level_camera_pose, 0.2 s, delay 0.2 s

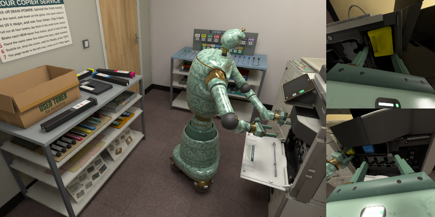R 723 811 1082, 99 13 -11, -11 -1 -99, 78. L 1012 862 1280, 91 0 -42, -17 -91 -38, 68. Base. Camera 1629, 0 50 86, 100 0 0
R681703520599513489489499401078 L753716570591500458483409462068 B500500500

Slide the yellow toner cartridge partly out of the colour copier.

R681703521599513489489499401078 L753714569592500460491403479027
